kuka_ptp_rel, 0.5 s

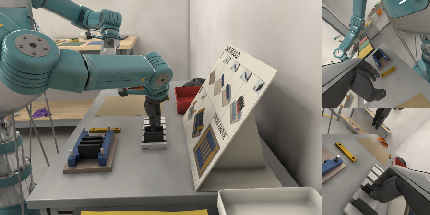R joints 55 17 -64 61 83 -61 -61, 500 -49 44, 0 0 -100, 2 100 0, 3, tips 15 37 124, 21 55 126, 3 56 125. L joints 50 56 -65 123 80 -58 -27, 345 135 151, 0 -1 -100, -10 100 -1, 36, tips 15 -21 124, 21 -72 125, 4 -73 125. Torso joints 373. Base. Camera 527 -821 383, 0 94 -34, 100 -1 -3

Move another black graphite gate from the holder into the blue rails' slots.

R: PTP_REL {A1 1.61, A2 2.17, A3 -0.16, A4 5.31, A5 -0.09, A6 -1.77, A7 4.36}
R: GRIP(0.0)
L: PTP_REL {A1 0.04, A2 0.02, A3 0.03, A4 0.06, A5 0.02, A6 -0.04, A7 0.05}
L: GRIP(36.1)
